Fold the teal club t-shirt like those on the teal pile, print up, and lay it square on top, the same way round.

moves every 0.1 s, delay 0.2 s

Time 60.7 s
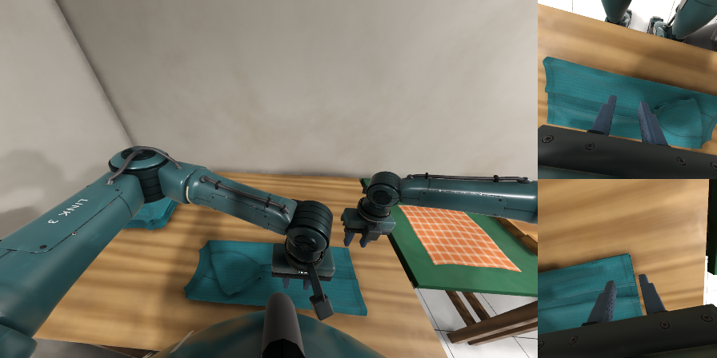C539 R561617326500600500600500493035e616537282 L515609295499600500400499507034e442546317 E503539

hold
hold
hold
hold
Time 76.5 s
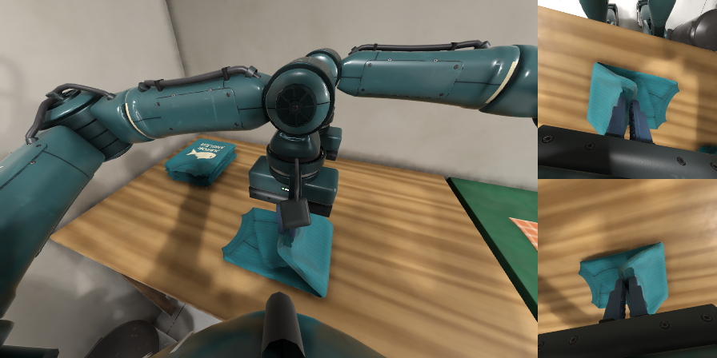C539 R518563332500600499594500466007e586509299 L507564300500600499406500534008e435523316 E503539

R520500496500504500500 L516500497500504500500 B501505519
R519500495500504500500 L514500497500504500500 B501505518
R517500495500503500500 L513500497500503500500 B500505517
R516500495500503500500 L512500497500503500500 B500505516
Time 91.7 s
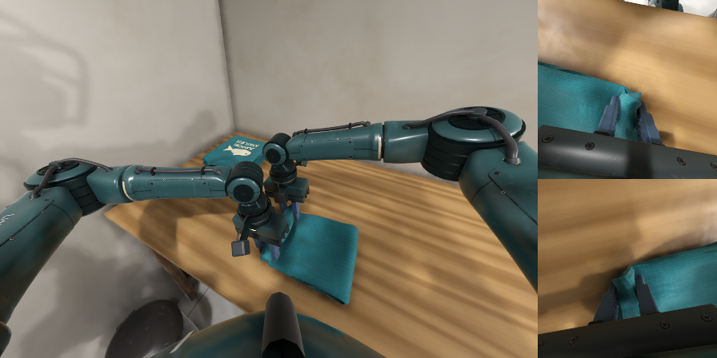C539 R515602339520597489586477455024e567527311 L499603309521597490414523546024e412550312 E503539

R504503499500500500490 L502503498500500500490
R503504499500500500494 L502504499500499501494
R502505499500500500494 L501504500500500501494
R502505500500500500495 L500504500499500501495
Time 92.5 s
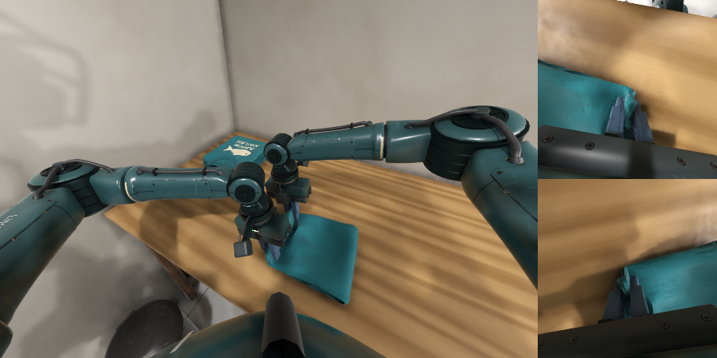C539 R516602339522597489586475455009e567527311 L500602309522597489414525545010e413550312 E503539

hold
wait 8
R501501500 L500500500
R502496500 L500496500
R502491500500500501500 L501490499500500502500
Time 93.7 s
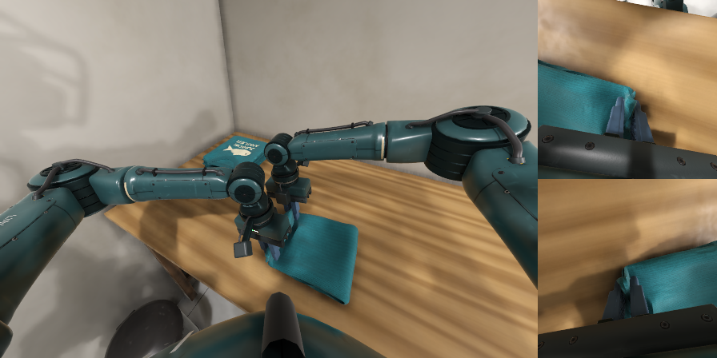C539 R516602339521597489586476455009e568527311 L500602309522597489414525546010e413550312 E503539

R502486499501500502500 L501485499501500502500
R503480499 L502479499501500502500
R504475498501501502500 L503475498501500502500
R504471498502501503500e512483494 L504471498502500503500e510478505
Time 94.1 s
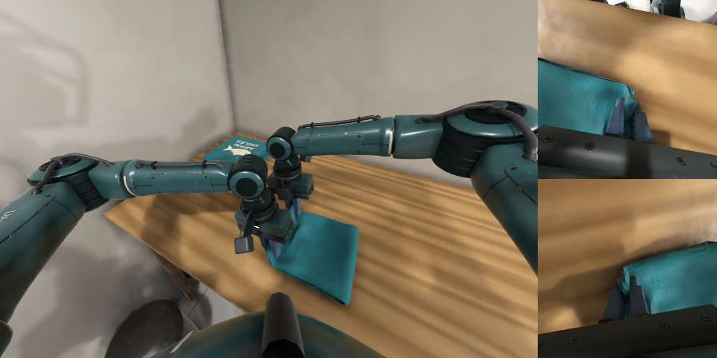C539 R517597338520597490586478455008e570525310 L501597308520597490414523546010e414548312 E503539

R504469498502500504500e514481492 L505469497502500504500
R505466498502500505500 L505466497502500505500
R506468497502500505500 L506467497502500505500
R507470497502500504500 L506470496502500504500
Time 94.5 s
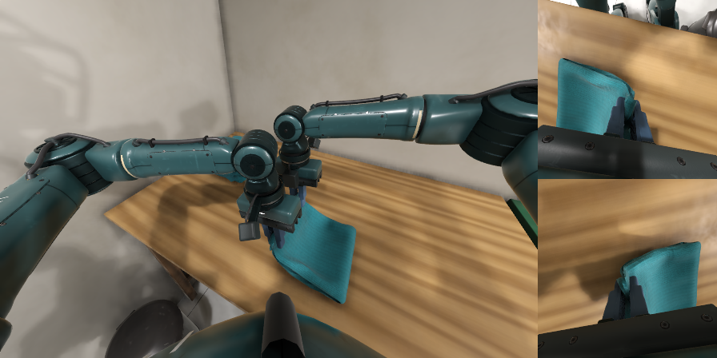C539 R519584337515599492587483454008e575518307 L502585307515598492413517546010e418540315 E503539

R506473497502500503500 L506474496502500504500
R505478497502500503500 L505478497501500503500
R504482498e508490493 L505482498501500503500
R503489499500500501500 L502490499
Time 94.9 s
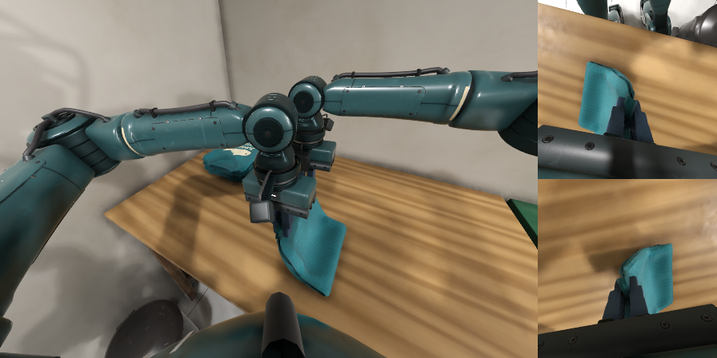C539 R521572336510599495588489454008e582513303 L505573306510599495412511546010e425531316 E503539

R501496500 L501496499
hold
L500500500
hold
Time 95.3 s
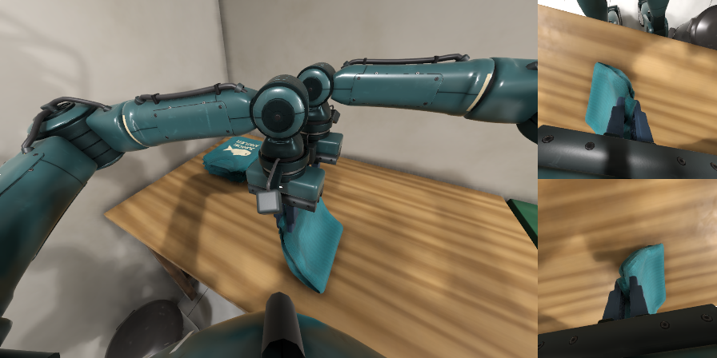C539 R522568335508600495588491454008e584511301 L506569305508600496412509546010e428527316 E503539

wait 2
R501494501501501502500 L501494501501501501500
R501488501 L502488501501502502500
R503485502502502503500 L502485502501502502500
R503486502502502502500 L501486503501502502500
R503486502501502503500 L501486503502502503500
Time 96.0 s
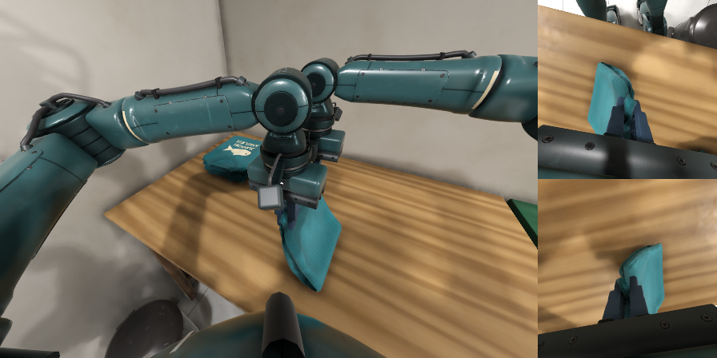C539 R522566336507600496588492453008e584510301 L506566306506600496412507547010e429526316 E503539

R503485502501503503500 L501486503502502503500
R505486503502503503500 L501486504502503503500e506487498
R504486503502503503500 L501486504502503503500e505481496
R504485503502503503500 L501486505502504504500e505476494
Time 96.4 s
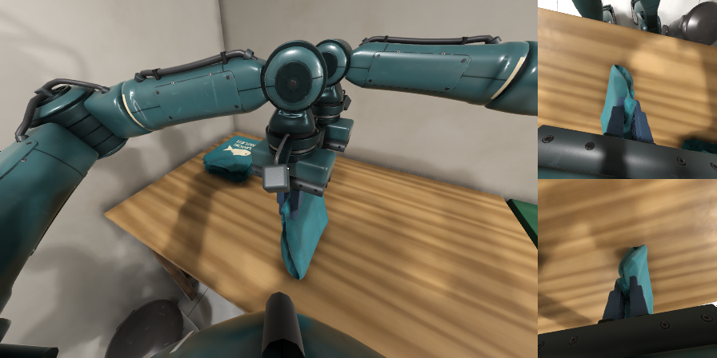C539 R524560336503600498586497450008e587509299 L507560307503600498413503550010e432521316 E503539

R505486503502504503500 L501486505502504504500e506479494
R505487503502505503500 L501486506503504503500e506481494
R505486504503505504500 L501486506503504504500e506478492
R506486504503505504500 L501487507503505504500e507478492
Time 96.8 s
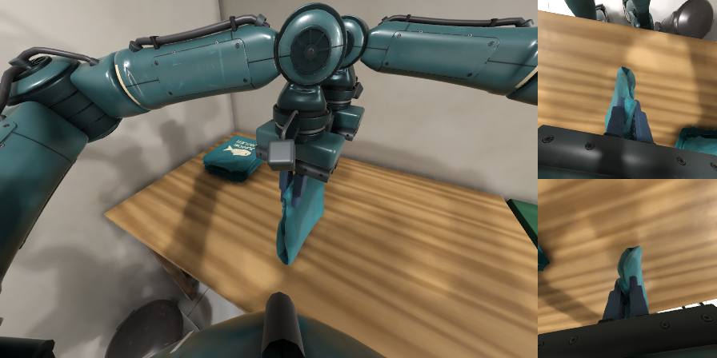C539 R526554338498600501584502446008e590507297 L507554309498600501416498554010e435513314 E503539

R507487505503505505500 L502487508503505504500e507480492
R506488506504506505500 L501487510504506505500e507481491
R505488507504506505500 L499487511504507505500e508484492
R505486508505507505500 L498487513505508506500e506484491
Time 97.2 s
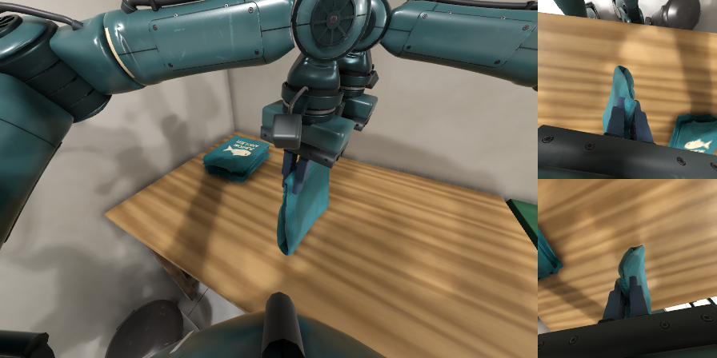C539 R528548339493600505580509440008e593506294 L508549312493600505420491559010e437505311 E503539

R505486509505508506500 L497487516505509506500e505482489
R504487510506509506500 L496487518506510506500e504480488
R504488512507510506500 L495487520507511506500e503481488
R502488513507511506500 L493488523508512506500e502487491
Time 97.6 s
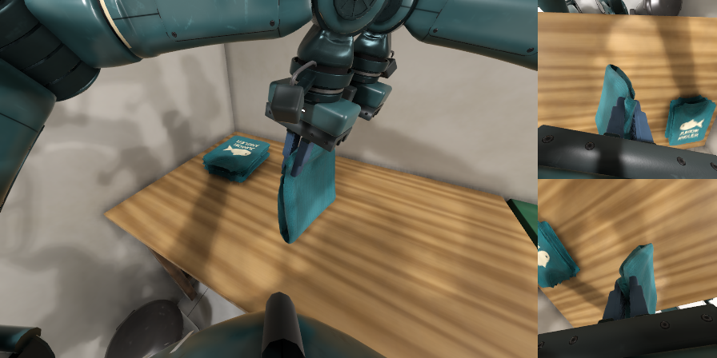C539 R530542343486598513572519433008e597505291 L507543318486598513428481567009e440497306 E503539

R502488513507511506500 L493489524508512506500e500494495
R501488514508511507500 L492489527508512506500e499496497
R501490515509510507500 L492489527509512506500
R500492515509510506500 L492491528510512506500
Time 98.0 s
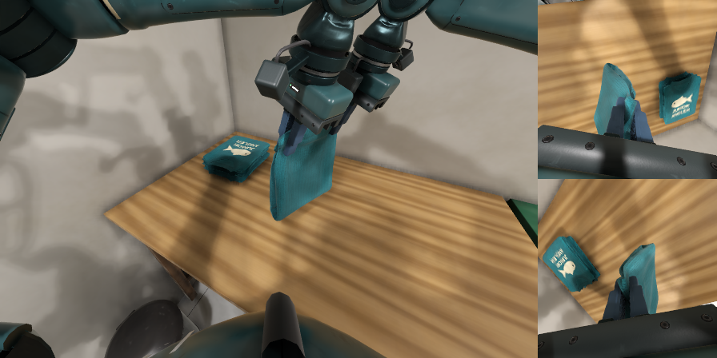C539 R532537348480595525559532426008e599504289 L505538327481595526442468575009e441492303 E503539

R499492516509510505500e502496496 L492492528510512506500
R497493517509510505500e500495497 L491493529510512505500
R495494518510510505500 L489493530510512504500
R492495519510509505500 L487494532510511504500
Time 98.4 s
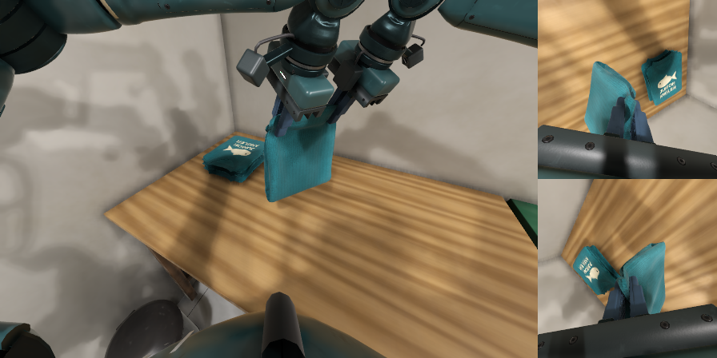C539 R532534354477589540544546423008e601504287 L501534339479589541459454579009e439491302 E503539

R490494521510509505500 L486495534511510504500
R488495523511509505500 L484495536512510504500
R486496523511508504500 L483495536511509503500
R485496524511507503500 L482496537511509503500
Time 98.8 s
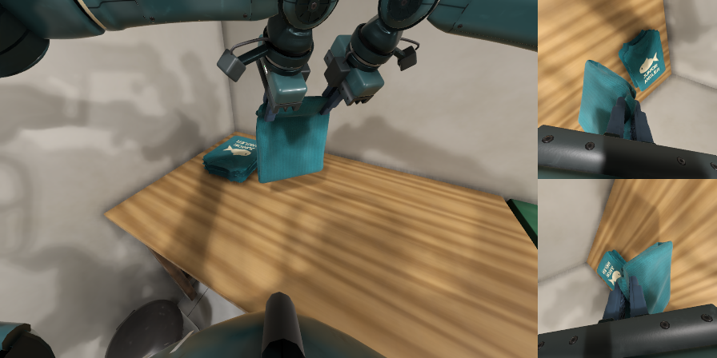C539 R529531363478580555530560426008e600503288 L496531353482580557475440576009e433492303 E503539

R485496525511507503500e485496508 L482496537511509502500
R484496526511507504500e482496509 L481497538512508502500
R484496525511507503500 L482497538512508502500
R484498525511506502500 L483498538512508502500
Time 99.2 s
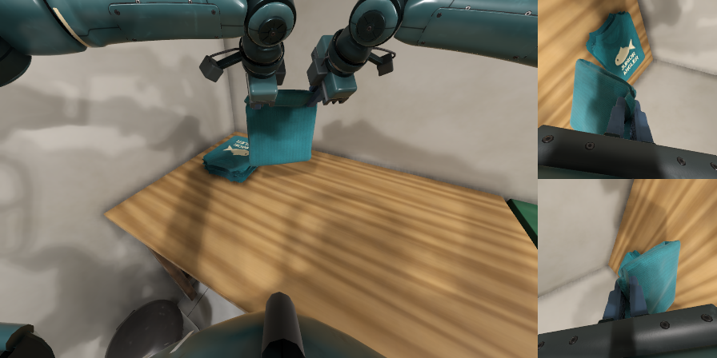C539 R523530371480571568520570432008e594502291 L490530366486571569486430570009e425495303 E503539

R485499525511505502500 L484498537511507501500
R485500526512505502500 L484500537511506501500
R485500526512504502500 L484500538512506500500
R484500526511503502500 L485500537512506500500e490512503
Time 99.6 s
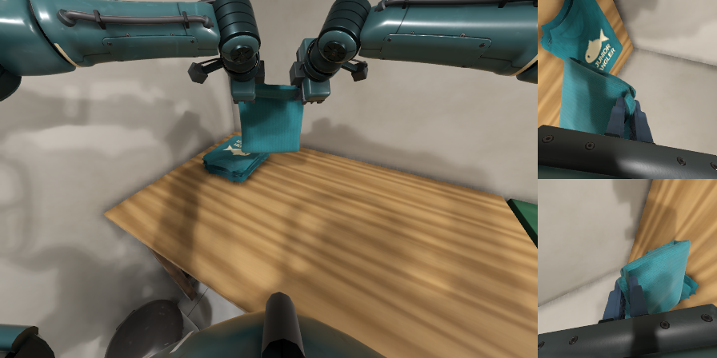C539 R516528383485557581511582444008e586502296 L482529384495557582496418557009e418500304 E503539

R484500527511502502500 L484499537512505500500
R485500526511502502500 L485499536511504500500
R486501526511502502500 L486501536510504500500
R486501525510501501500e478509509 L487501534510503500500
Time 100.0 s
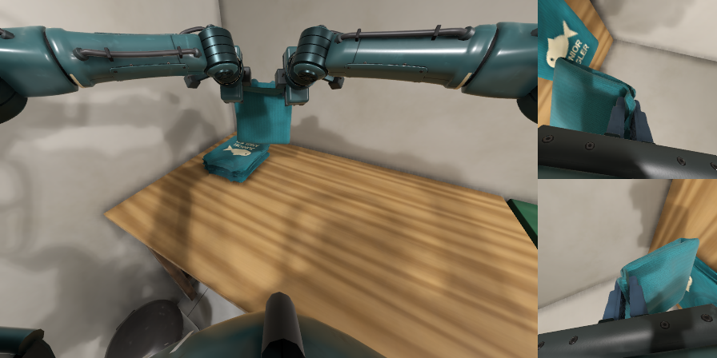C539 R509528395487543589506590457008e577505301 L475529400502543590501410543009e414506306 E503539

R487500524509501501500 L487500531510503499500
R489500522508501501500 L489500528509502499500
R490501521507501501500 L490500528508502499500
R492501519507501501500 L492500526506502499500
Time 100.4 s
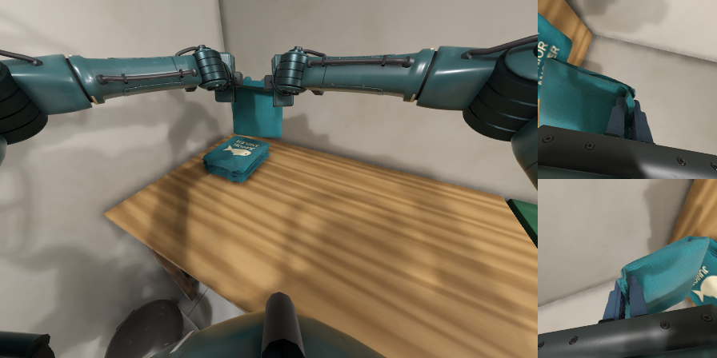C539 R502529405488530595504595470008e567509306 L470529414507530595502405530009e413512308 E503539

R493500518506501500500 L492500523506502500500
R493500516505501500500 L492501521505502500500
R494501516505501500500 L493501520505501499500e510507505
R495501515505501501500 L494501518505501499500
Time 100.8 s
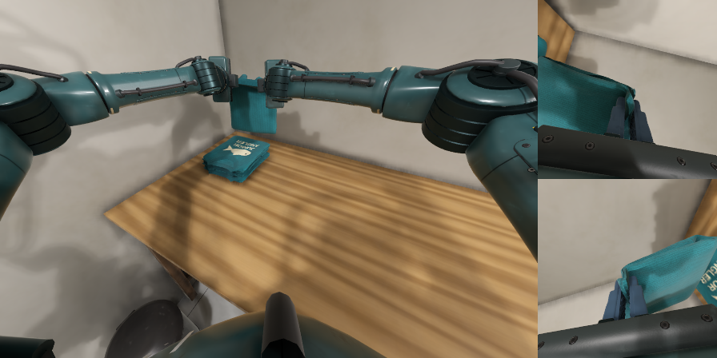C539 R498529414489521597502598479008e559515308 L466530425510521597502402521009e416518311 E503539

R496501514504501501500 L495501517505501500500
R496501513504501501500 L495502517504501500500
R496502513503501500500 L495501516503501499500
R497502513503501500500 L495501515503501499500
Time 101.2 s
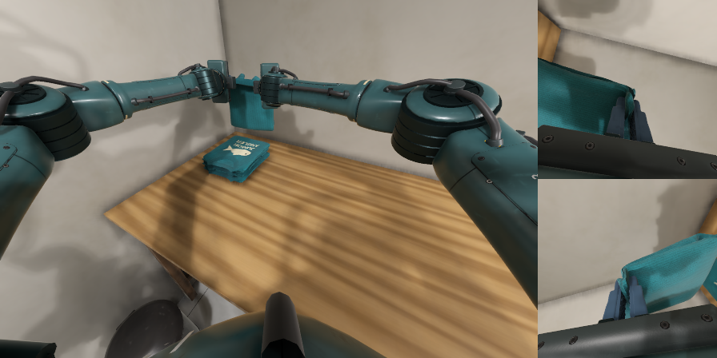C539 R495530420490515598501599485008e551520310 L464530432513515598502401515009e420521313 E503539

R497501512503501500500 L496502515503500500500
R498501511503500500500 L496502514503500500500
R498502511502500500500 L497503513
R498503512502501500500 L496503513502501500500
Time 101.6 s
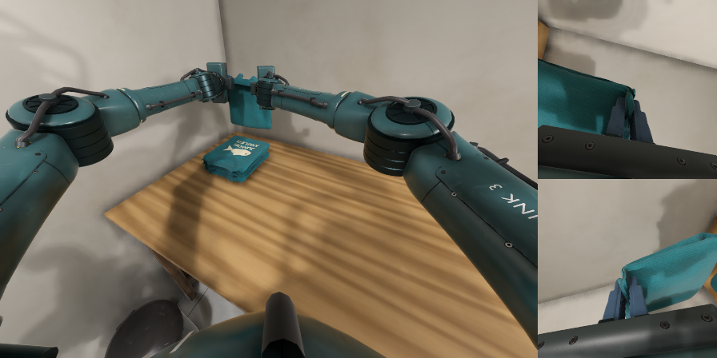C539 R493530425491510599501599490008e542525310 L462531439515511598501401511009e426525315 E503539

R499503509502501501500e455521487 L497501511503500500500
R501501504502501501500e471515490 L498499507
Re490505496
hold
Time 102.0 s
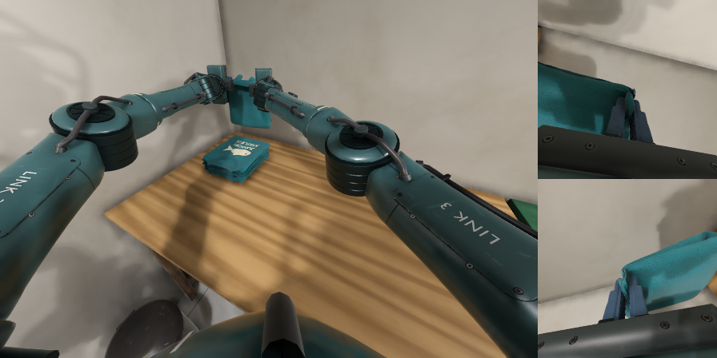C539 R492532430491508599501600492008e527532306 L461532444516508598501400508009e435528317 E503539

Re499501499
Re498501499
Re498501499
Re498501499
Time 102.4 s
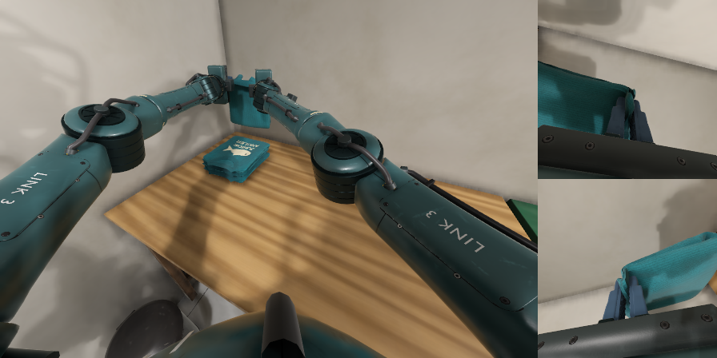C539 R492532430492507599500600493008e525533306 L462532445516507598501400507009e436529317 E503539

Re498501499
Re498501499
Re498501499
R503499501e498502499
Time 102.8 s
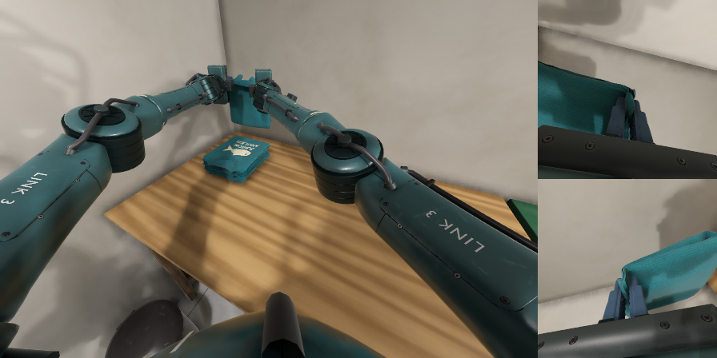C539 R491532430492507599500600493008e525533306 L462532445516507598501400507009e436529317 E503539

Re499501499
hold
hold
hold
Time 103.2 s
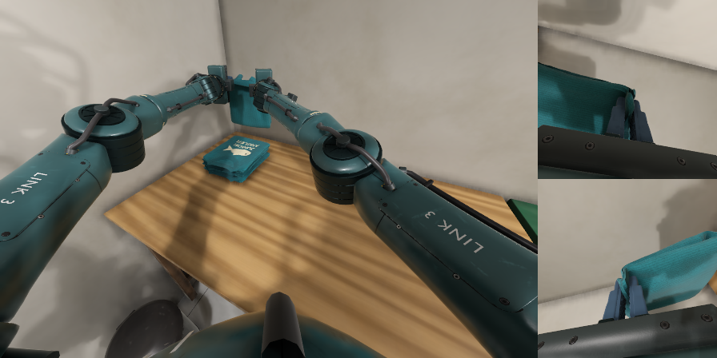C539 R492532430491507599500600493008e524533305 L462532445516507598501400507009e436528317 E503539

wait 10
R501502500 L499503501501501500500
R500506500501501500500e506501502 L499507502
R499509500e512500505 L499510503501501500500
R501510499501501500500e513498505 L500510503501501500500
R501509498500502500500e510500504 L500510503501502500500
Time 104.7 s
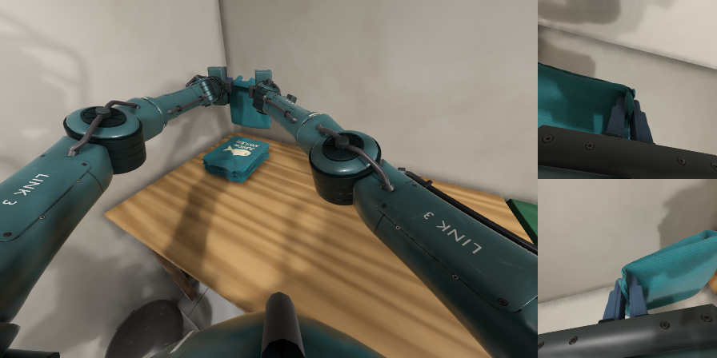C539 R491533429492506599500600494008e525534306 L461533445517506598501400506009e437530317 E503539

R501510498500502500500e506502503 L500510502
R501511499501502500500 L500510502501501500500
R501511499 L499511501500501499500
R501512499500502500500 L499512501500502500500e511511500
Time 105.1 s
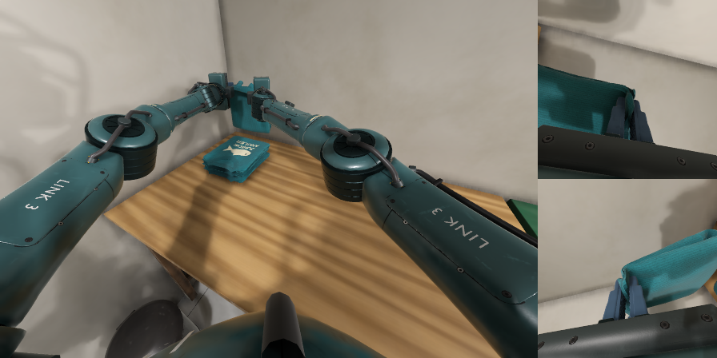C539 R490537429494506600500600494008e529534307 L462538446520506598502400505009e440533318 E503539

R502512499 L499512501
R501514499500502500500 L501513500501501500500
R502513499 L498515500500500500500e501509500
R500512498e502502501 L496519499499500500500e487505500
